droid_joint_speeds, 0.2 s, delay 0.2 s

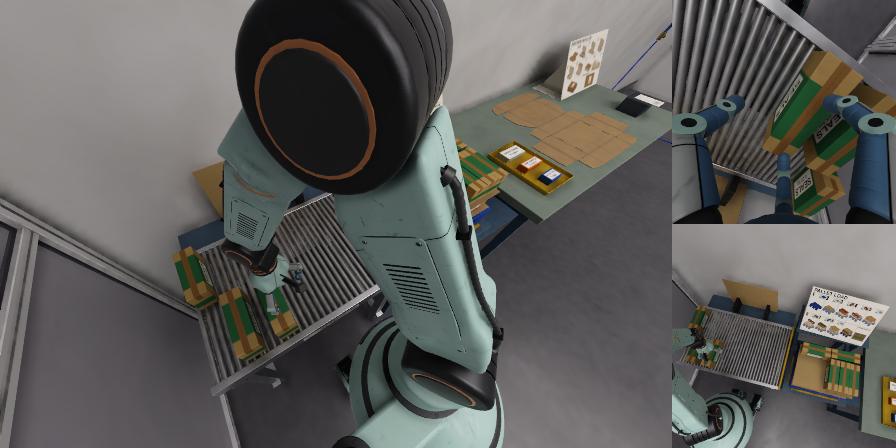R joints -32 20 131 -9 25 -51, 303 189 130, 1 -2 -100, -2 100 -2, 98, tips 0 -57 147, 50 28 147, -49 28 147. Torso joints 306. Base. Head -31 55. Camera 32 173 748, 49 -30 -82, -52 -85 0

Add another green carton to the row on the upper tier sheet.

[-0.08, 0.05, -0.07, -0.01, 0.03, 0.09, 0.31, 0.000, 0.000, 0.000, 0.000, 0.000, 0.000, 0.000, 0.000, 0.000, 0.000, 0.000, 0.000, 0.00, 0.00, 0.00]
